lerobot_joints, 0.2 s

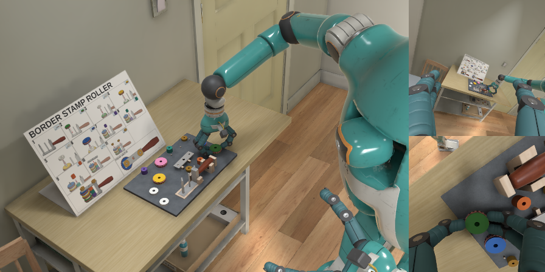R joints -9 71 -2 106 66 -71 11, 274 -507 10, 1 1 -100, 100 5 1, 32, tips 0 -26 129, 12 24 130, -12 23 130. L joints 16 44 17 132 -72 58 -99, 389 162 392, 38 -92 -7, -83 -37 43, 126, tips 0 75 145, 12 -74 147, -12 -74 147. Torso joints 460. Base. Camera 689 583 993, -26 -74 -62, -93 37 -5
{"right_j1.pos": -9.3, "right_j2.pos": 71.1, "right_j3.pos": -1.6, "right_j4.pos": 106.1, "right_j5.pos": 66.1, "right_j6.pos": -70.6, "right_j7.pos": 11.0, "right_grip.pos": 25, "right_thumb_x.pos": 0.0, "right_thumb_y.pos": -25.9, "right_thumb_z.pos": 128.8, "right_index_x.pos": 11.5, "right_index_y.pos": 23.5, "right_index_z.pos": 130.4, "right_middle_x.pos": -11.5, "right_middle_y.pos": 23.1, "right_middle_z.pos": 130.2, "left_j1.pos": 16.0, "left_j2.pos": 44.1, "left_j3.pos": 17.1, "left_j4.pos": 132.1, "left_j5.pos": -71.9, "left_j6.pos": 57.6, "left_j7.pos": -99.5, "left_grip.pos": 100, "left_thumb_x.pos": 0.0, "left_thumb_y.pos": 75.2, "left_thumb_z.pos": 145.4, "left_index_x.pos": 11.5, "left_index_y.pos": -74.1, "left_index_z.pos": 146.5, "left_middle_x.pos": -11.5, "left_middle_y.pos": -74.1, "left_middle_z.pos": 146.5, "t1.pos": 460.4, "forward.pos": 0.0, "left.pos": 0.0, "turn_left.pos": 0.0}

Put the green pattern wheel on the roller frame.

{"right_j1.pos": -10.7, "right_j2.pos": 72.9, "right_j3.pos": 0.7, "right_j4.pos": 108.0, "right_j5.pos": 67.8, "right_j6.pos": -71.6, "right_j7.pos": 11.8, "right_grip.pos": 14, "right_thumb_x.pos": 0.0, "right_thumb_y.pos": -21.4, "right_thumb_z.pos": 127.4, "right_index_x.pos": 11.5, "right_index_y.pos": 18.5, "right_index_z.pos": 129.1, "right_middle_x.pos": -11.5, "right_middle_y.pos": 18.2, "right_middle_z.pos": 129.0, "left_j1.pos": 16.0, "left_j2.pos": 44.1, "left_j3.pos": 17.1, "left_j4.pos": 132.1, "left_j5.pos": -71.9, "left_j6.pos": 57.6, "left_j7.pos": -99.5, "left_grip.pos": 100, "left_thumb_x.pos": 0.0, "left_thumb_y.pos": 75.2, "left_thumb_z.pos": 145.4, "left_index_x.pos": 11.5, "left_index_y.pos": -74.1, "left_index_z.pos": 146.5, "left_middle_x.pos": -11.5, "left_middle_y.pos": -74.1, "left_middle_z.pos": 146.5, "t1.pos": 460.5, "forward.pos": 0.0, "left.pos": 0.1, "turn_left.pos": 0.0}
